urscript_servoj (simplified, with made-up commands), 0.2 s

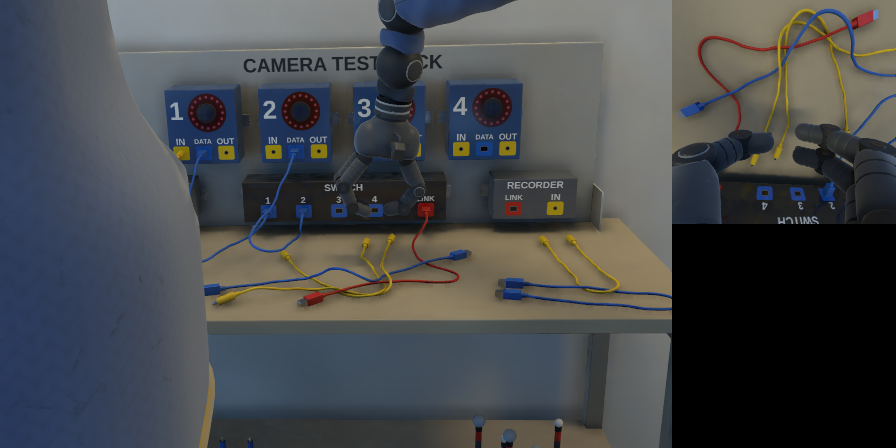R joints 92 56 -106 92 -65 3 33, 818 -429 892, 11 15 -98, -6 99 14, 22, tips 0 -23 159, 15 22 160, -15 22 160. Torso joints 749. Camera -501 -284 1294, 95 -5 -30, -6 -100 -3
servoj([1.6053, 0.9761, -1.8507, 1.6012, -1.1431, 0.0599, 0.5814])
rq_move(217)
set_thumb([0.000, -0.023, 0.159])
set_index([0.015, 0.022, 0.160])
set_middle([-0.015, 0.022, 0.160])
set_torso([0.749])

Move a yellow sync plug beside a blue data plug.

servoj([1.5626, 0.9201, -1.8251, 1.4531, -1.1255, 0.0469, 0.6948])
set_thumb([0.000, -0.023, 0.158])
